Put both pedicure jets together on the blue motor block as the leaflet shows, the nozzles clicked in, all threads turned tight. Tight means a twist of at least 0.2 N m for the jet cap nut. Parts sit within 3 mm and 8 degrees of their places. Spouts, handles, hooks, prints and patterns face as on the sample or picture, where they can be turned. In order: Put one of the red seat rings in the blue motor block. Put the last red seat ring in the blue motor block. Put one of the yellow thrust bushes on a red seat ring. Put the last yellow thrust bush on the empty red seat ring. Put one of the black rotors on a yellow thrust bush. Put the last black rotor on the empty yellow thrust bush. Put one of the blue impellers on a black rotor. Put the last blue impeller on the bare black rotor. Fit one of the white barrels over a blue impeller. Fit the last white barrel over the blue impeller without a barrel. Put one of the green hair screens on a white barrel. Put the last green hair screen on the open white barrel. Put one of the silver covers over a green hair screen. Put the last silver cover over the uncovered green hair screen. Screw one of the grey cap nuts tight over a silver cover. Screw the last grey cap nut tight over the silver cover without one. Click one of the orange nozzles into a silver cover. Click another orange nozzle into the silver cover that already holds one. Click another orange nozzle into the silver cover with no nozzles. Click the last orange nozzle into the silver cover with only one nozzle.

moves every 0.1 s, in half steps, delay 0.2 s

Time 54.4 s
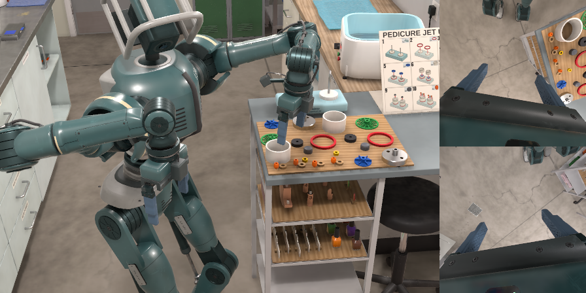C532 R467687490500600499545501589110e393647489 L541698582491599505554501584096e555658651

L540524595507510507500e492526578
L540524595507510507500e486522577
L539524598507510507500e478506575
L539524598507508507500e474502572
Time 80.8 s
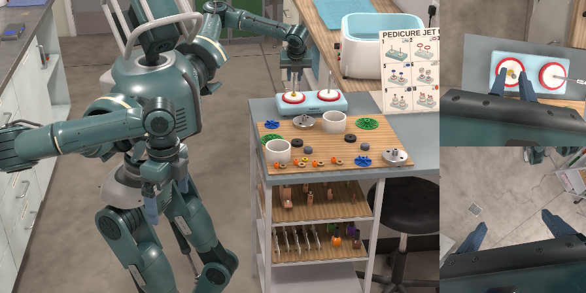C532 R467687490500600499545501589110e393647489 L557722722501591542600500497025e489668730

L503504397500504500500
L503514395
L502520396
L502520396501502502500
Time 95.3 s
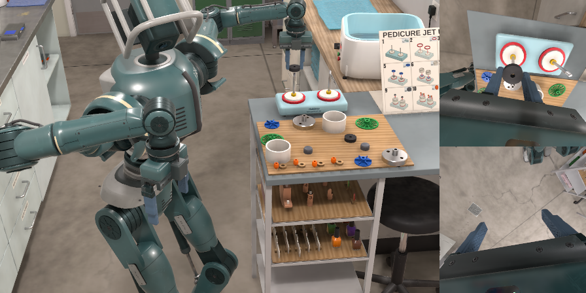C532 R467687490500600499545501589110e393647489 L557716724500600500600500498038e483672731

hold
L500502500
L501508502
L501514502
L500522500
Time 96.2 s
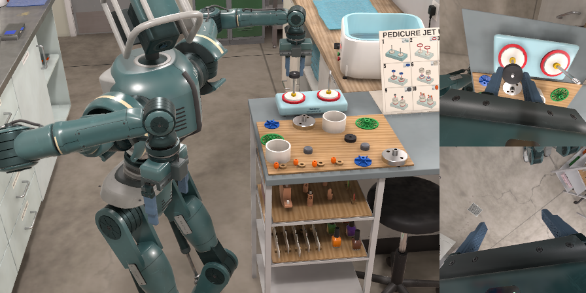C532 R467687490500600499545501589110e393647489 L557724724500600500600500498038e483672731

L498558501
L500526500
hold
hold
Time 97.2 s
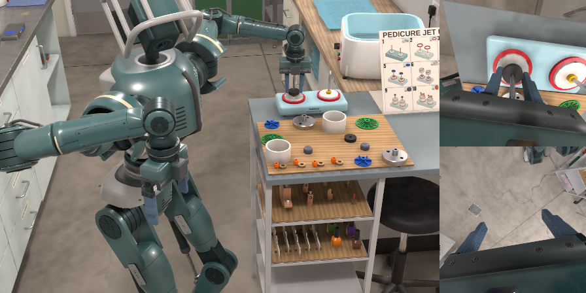C532 R467687490500600499545501589110e393647489 L557739724500600500600500498047e483674731

L500496500
L500474500
L500448500
L501420497
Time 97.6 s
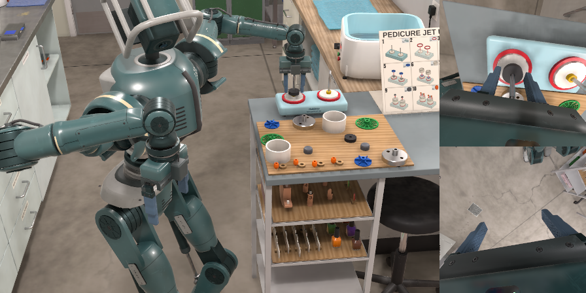C532 R467687490500600499545501589110e393647489 L557738724500600500600500498047e483674731

L506408491
L526424465e534502498
L547454436500500500503e561510496
L561484416
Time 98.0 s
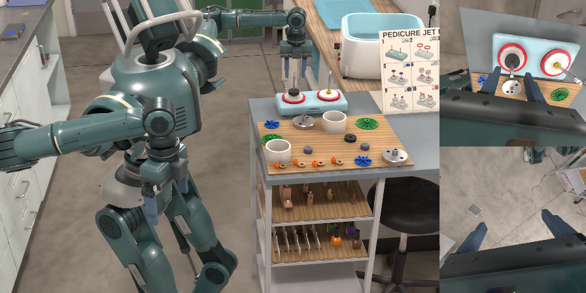C532 R467687490500600499545501589110e393647489 L558721723500600500600500498047e483672731

L565506411
L563520412
L564524414
L565524411
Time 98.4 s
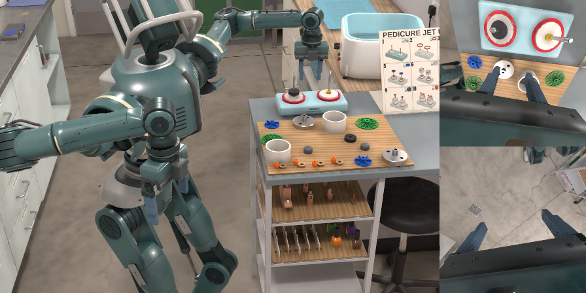C532 R467687490500600499545501589110e393647489 L572719703500600501600500498050e502674728

L563524412
L561526413
L562530415
L560540418
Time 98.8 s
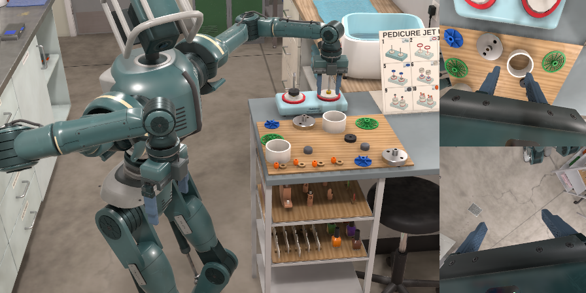C532 R467687490500600499545501589110e393647489 L585725684500600500600500498050e520676720

L554554424
L544570438
L533582454e536516464
L519572474
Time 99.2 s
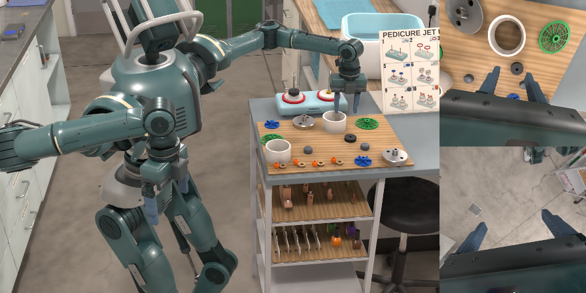C532 R467687490500600499545501589110e393647489 L597736668500600500600500498050e534681709

L508552490
L501528497
L500508500
hold
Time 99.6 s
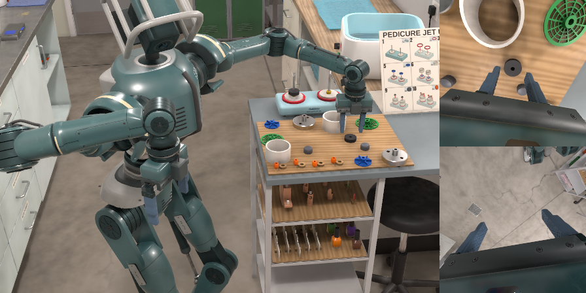C532 R467687490500600499545501589110e393647489 L599748664500600501600500498050e537683705

hold
hold
hold
L499500503
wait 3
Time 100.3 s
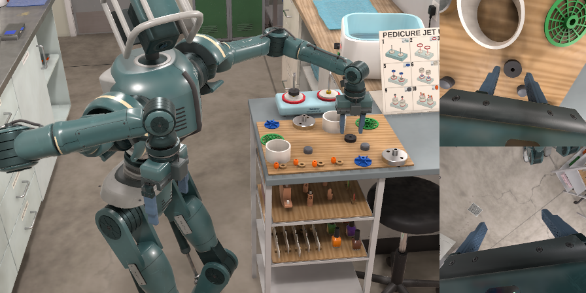C532 R467687490500600499545501589110e393647489 L599748664500600500600500498050e537683705

L500514500
L500526500
L500530500
L500522500
L500514500
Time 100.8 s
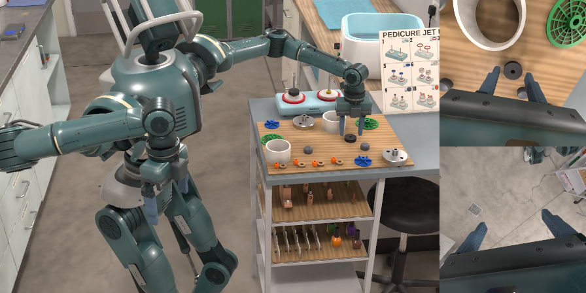C532 R467687490500600499545501589110e393647489 L599751664500600500600500498050e538684705

hold
L500500500
L500498500500500500485
hold
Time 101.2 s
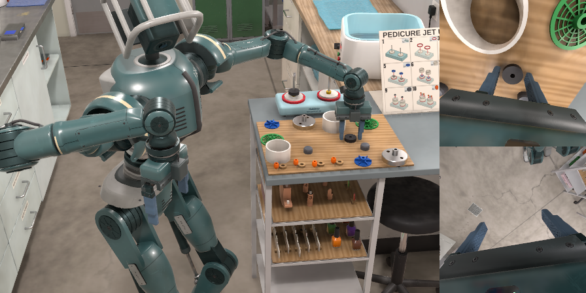C532 R467687490500600499545501589110e393647489 L599754664500600500600500498050e538685704

hold
hold
hold
L500500500500500500495
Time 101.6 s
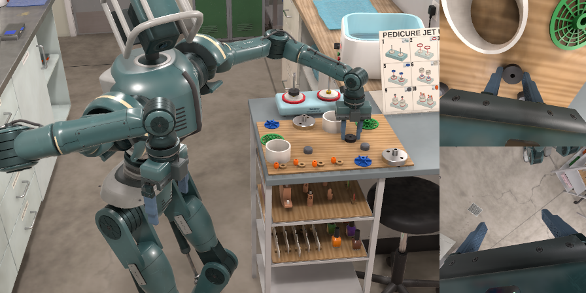C532 R467687490500600499545501589110e393647489 L599754664500600500600500498039e538685704

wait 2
L500482500
L499460503
L499432510
L496414524
L493410542
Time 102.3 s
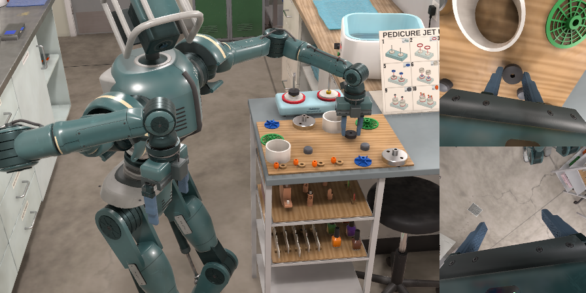C532 R467687490500600499545501589110e393647489 L599746665500600500600500498039e537683706

L491416557
L488430573
L485442587
L483452595
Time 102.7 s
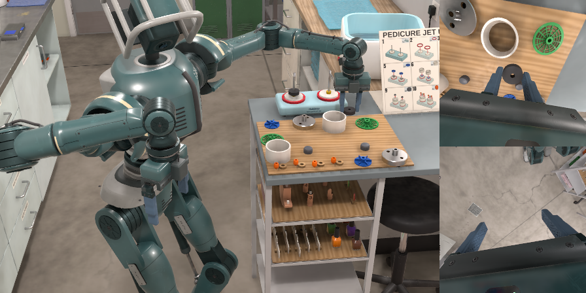C532 R467687490500600499545501589110e393647489 L597728677500600500600500498039e531678712

L483458598
L484462599
L484464599500500500500
L484466599
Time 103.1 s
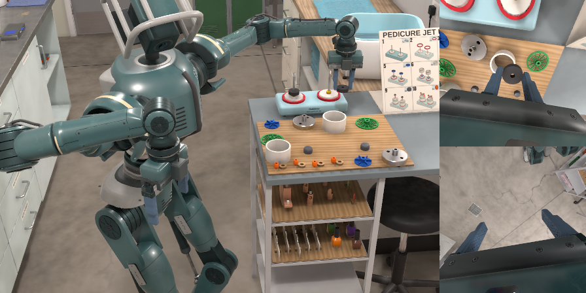C532 R467687490500600499545501589110e393647489 L594719697500600500600500498039e523676718

L484470599
L485478598
L486492588
L490508560
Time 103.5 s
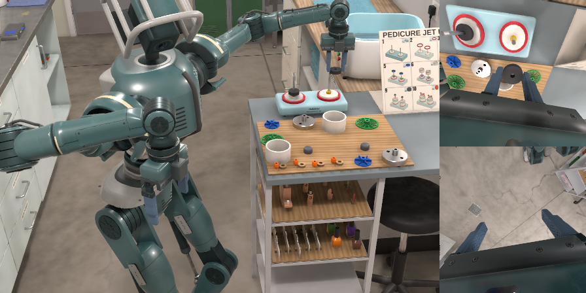C532 R467687490500600499545501589110e393647489 L590713718500600499600500498039e518675721

L495520529
L499516510
hold
hold
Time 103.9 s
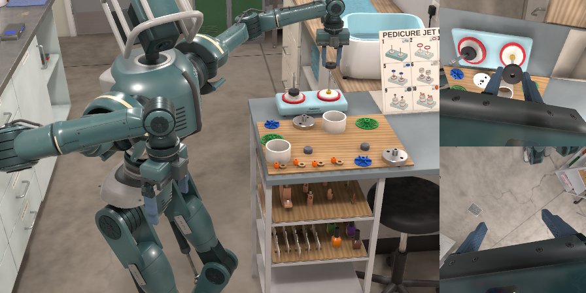C532 R467687490500600499545501589110e393647489 L589716727500600500600500498039e516675722

hold
hold
hold
L499500498
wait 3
L500504500
L499508498
L499514498
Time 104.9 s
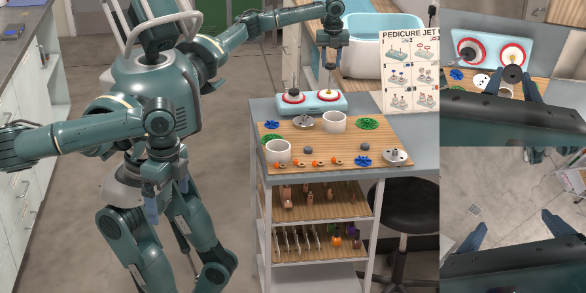C532 R467687490500600499545501589110e393647489 L589716727500600500600500498039e516675723

L500522500
L500544500
L500568500
L500584500
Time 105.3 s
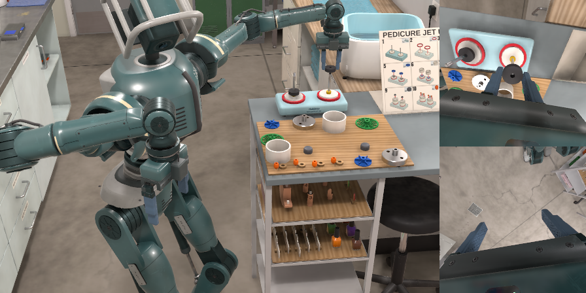C532 R467687490500600499545501589110e393647489 L589720727500600500600500498039e515675723

L500586500
L499560498
L499526498
L500506500
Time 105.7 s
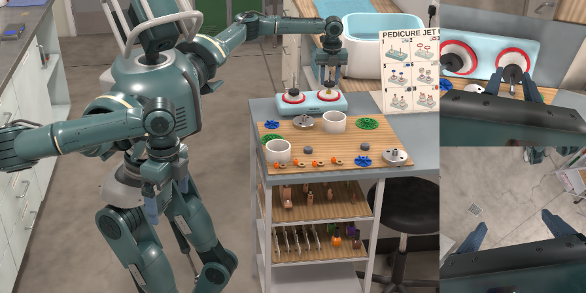C532 R467687490500600499545501589110e393647489 L589737727500600500600500498039e515676723

L500500500
hold
hold
L500500500500500500510
L500500500500500500508
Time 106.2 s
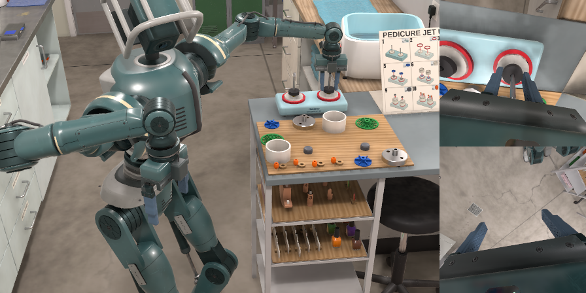C532 R467687490500600499545501589110e393647489 L589739727500600500600500498039e515676723

hold
hold
L500488500
L500464500
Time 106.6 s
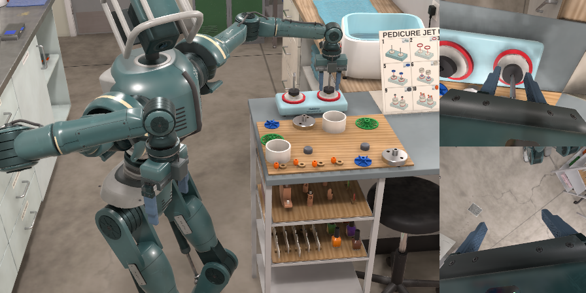C532 R467687490500600499545501589110e393647489 L589739727500600500600500498047e515676723

L500434500
L500410500
L487408490500498500500
Re500500500 L463420474500496500500e471500513
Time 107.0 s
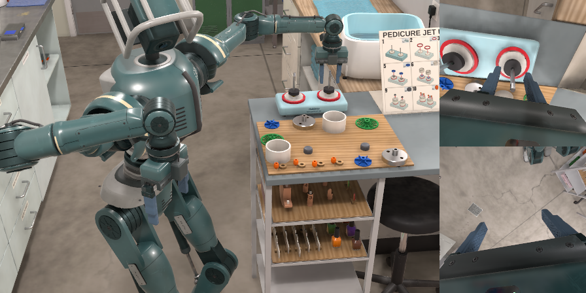C532 R467687490500600499545501589110e393647489 L589726727500600500600500498047e514675723

L437446459500492500515e448502523
L419478449498492501500e431502526
L412506444499492503500e423498524
L412518441498490501500e425502520
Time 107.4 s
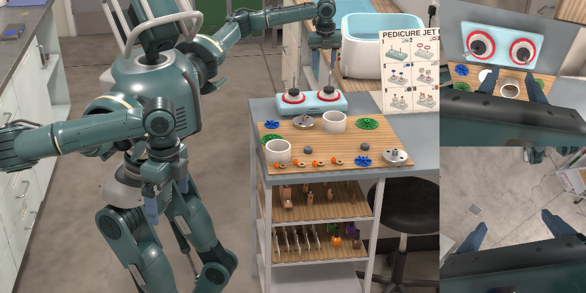C532 R467687490500600499545501589110e393647489 L580715720501600500600499502057e508675726

L412524441498490501500
L412526441498492501500
L411532440499492503500
L414536440499492503500
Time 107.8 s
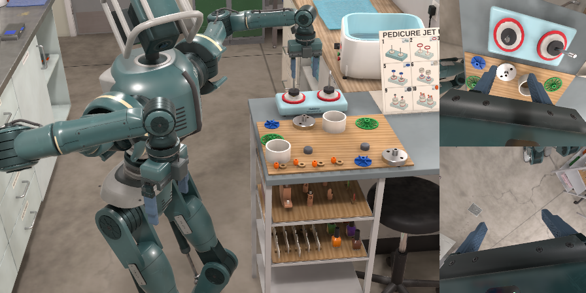C532 R467687490500600499545501589110e393647489 L559719707501600500600499509062e488675731

L419548444498492501500
L426560452498490501500e450504498
L438574461498490501500e461506498
L456584471498492501500e480500498
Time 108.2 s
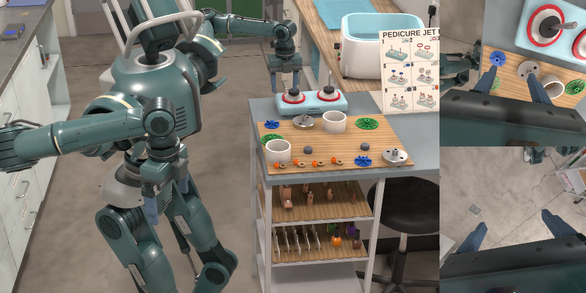C532 R467687490500600499545501589110e393647489 L544727697501600501599499514062e479674732

L471582480498494501500e493496500
L485566491498496501500
L496540498
L500516500
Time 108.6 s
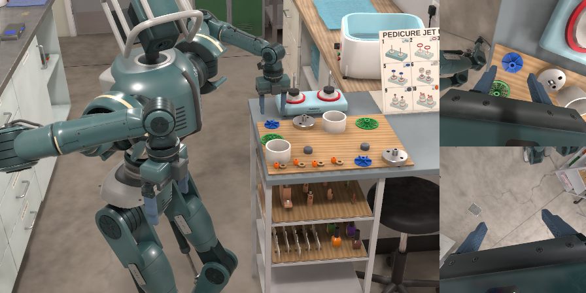C532 R467687490500600499545501589110e393647489 L535745691500600500598500520062e474674731

hold
hold
hold
L501516502
L502532503
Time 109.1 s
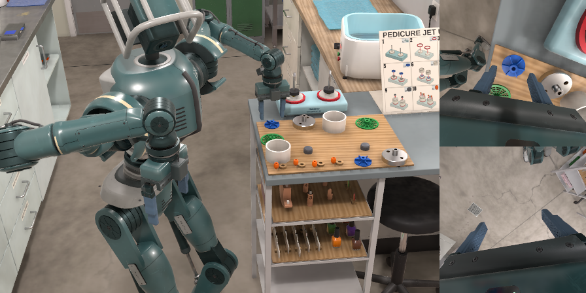C532 R467687490500600499545501589110e393647489 L535747691500600500598500520062e474674731

L502534503
L499528503
L498516501
hold
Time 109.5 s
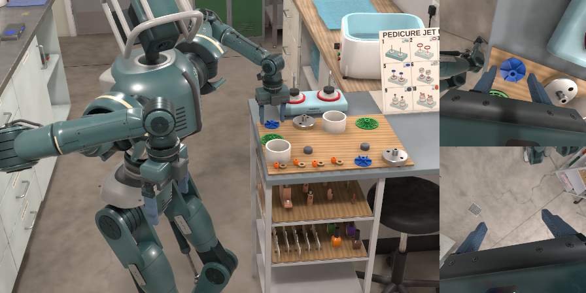C532 R467687490500600499545501589110e393647489 L535754692500600500598500520062e476674731

hold
L500498500500500500485
hold
hold
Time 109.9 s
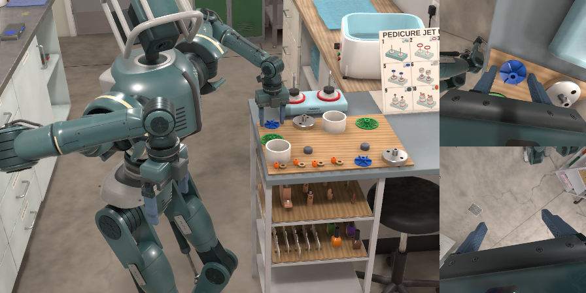C532 R467687490500600499545501589110e393647489 L535754692500600500598500520062e477674732

hold
hold
L500500500500500500495
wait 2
L502482499e493506500
L503460501e481506500
Re500500500 L507434507500502500500e478500499
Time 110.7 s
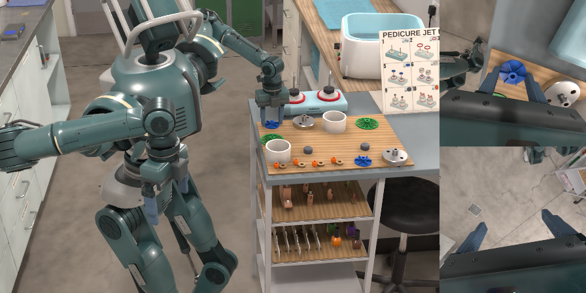C532 R467687490500600499545501589110e393647489 L535754692500600500598500520051e477674732

L510414517500504500500e479498496
L520408528500506500500e487500498
Re500498500 L528408542500506500500e498502501
Re500502500 L536418555500506500500e512500500
